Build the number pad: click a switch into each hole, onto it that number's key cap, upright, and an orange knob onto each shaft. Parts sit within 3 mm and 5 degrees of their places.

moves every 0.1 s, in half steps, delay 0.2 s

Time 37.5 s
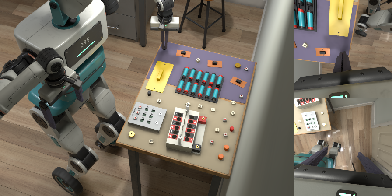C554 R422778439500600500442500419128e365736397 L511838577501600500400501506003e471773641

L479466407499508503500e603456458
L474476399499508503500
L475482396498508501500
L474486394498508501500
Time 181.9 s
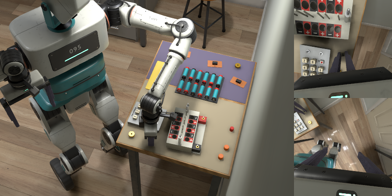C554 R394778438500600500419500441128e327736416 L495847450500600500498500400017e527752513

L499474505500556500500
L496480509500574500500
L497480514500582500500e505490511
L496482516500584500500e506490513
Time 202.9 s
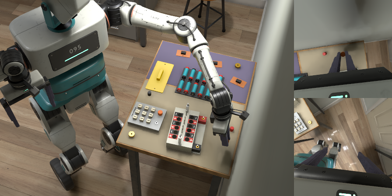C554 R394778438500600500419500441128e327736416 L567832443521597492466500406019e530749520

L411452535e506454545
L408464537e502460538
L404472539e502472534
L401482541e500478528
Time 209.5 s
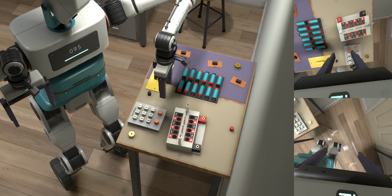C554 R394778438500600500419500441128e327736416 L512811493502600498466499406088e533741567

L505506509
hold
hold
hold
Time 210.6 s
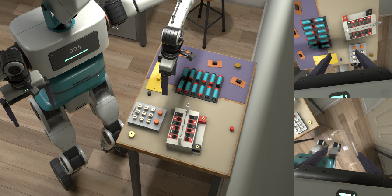C554 R394778438500600500419500441128e327736416 L514811497500600500467500406100e533742570

done
